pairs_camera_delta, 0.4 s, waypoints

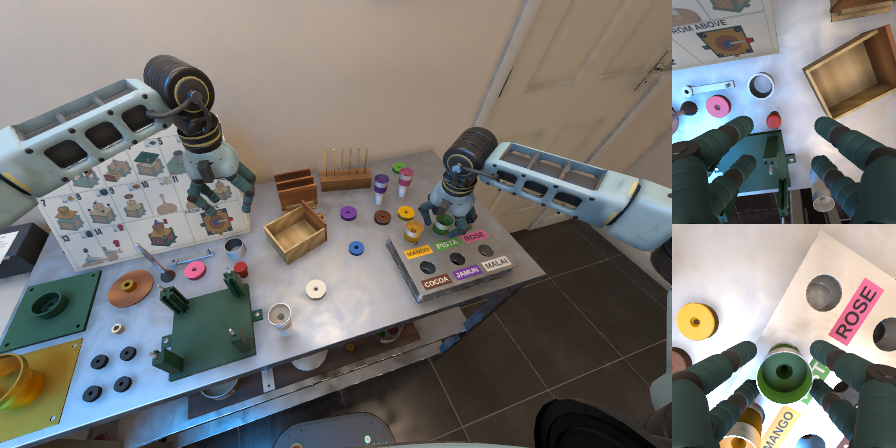R 259 -5 644, 13 53 84, 75 50 -43, 41, tips 19 -29 131, 19 28 131, -19 29 131, -19 -29 131. L -212 -44 533, 0 64 77, 99 -11 9, 48, tips 19 32 131, 19 -32 131, -19 -32 131, -19 32 131. Base. Head -8 50. Camera 1419, 0 -64 -77

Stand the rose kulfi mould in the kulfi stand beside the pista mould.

R: position x=+0 y=-19 z=-19 rotation rx=+0.2 ry=-0.5 rz=-0.9 grip=+4 thumb thumb_x=+0 thumb_y=-2 thumb_z=+0 index index_x=+0 index_y=+3 index_z=+0 middle middle_x=+0 middle_y=+2 middle_z=+0 ring ring_x=+0 ring_y=-2 ring_z=+0 | L: position x=+0 y=+0 z=+0 grip=+1 thumb thumb_x=+0 thumb_y=+0 thumb_z=+0 index index_x=+0 index_y=+0 index_z=+0 middle middle_x=+0 middle_y=+0 middle_z=+0 ring ring_x=+0 ring_y=+0 ring_z=+0 | base forward=+0 left=+0 turn_left=+0.0
